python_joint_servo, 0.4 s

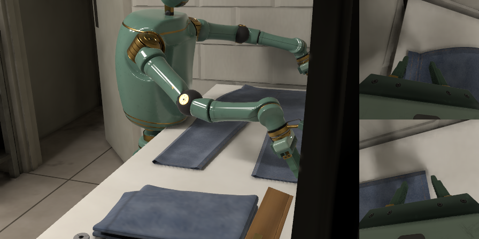R joints 62 29 -17 47 59 -82 13, 701 -441 41, 48 0 -88, 2 -100 0, 60. L joints 81 58 -83 54 105 -58 11, 638 542 57, 47 0 -88, 1 -100 1, 54. Torso joints 282. Base. Camera 872 -1826 700, -36 87 -33, 93 37 -4
right.servo_j([1.085, 0.504, -0.294, 0.817, 1.030, -1.425, 0.235])
right.gripper.move(0.060)
left.servo_j([1.420, 1.015, -1.442, 0.944, 1.838, -1.008, 0.185])
left.gripper.move(0.054)
torso.move(0.282)
base.move(0.000, 0.000, 0.000)

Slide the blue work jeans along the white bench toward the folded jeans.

right.servo_j([1.117, 0.495, -0.300, 0.749, 1.021, -1.389, 0.192])
left.servo_j([1.429, 0.982, -1.503, 0.909, 1.858, -0.957, 0.167])
torso.move(0.281)
